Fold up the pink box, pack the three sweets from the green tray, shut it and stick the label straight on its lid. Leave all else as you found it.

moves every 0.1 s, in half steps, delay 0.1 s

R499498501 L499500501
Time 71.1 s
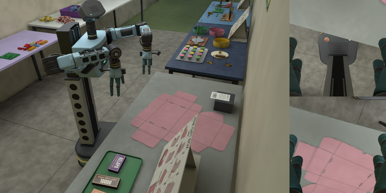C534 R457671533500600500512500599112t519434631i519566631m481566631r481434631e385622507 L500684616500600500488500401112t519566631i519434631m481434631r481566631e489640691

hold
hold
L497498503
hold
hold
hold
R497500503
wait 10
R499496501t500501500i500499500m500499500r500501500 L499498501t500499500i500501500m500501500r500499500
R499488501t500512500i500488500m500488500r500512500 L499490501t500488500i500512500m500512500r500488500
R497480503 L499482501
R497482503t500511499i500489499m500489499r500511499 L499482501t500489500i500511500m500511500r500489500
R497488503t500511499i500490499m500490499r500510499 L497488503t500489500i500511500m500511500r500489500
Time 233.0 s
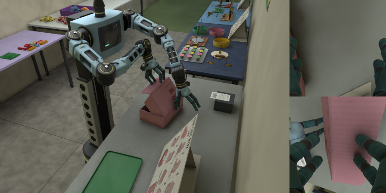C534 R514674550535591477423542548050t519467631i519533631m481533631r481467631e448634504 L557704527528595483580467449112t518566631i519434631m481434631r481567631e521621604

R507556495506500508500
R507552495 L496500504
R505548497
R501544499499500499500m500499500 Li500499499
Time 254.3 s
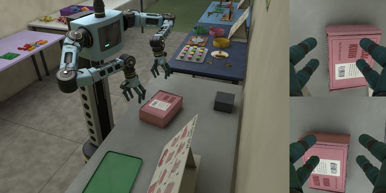C534 R482679516514598491416517552059t519462631i519537631m481538631r481462631e408628483 L522679579515598490583482448060t519539631i519463631m481462631r481538631e536617657

hold
hold
hold
hold
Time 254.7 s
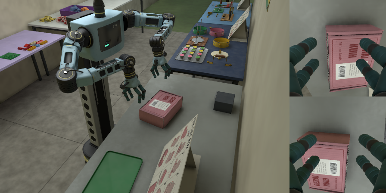C534 R482679516514599491416517552059t519462631i519537631m481538631r481462631e408628483 L522679579515598490583482448060t519539631i519463631m481462631r481538631e536617657

hold
hold
hold
hold
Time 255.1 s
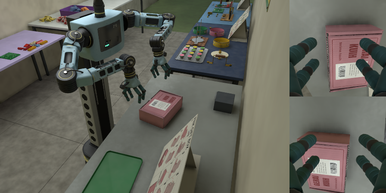C534 R482679516514599491416517552059t519462631i519537631m481538631r481462631e408628483 L522679579515598490583482448060t519539631i519463631m481462631r481538631e536617657

done
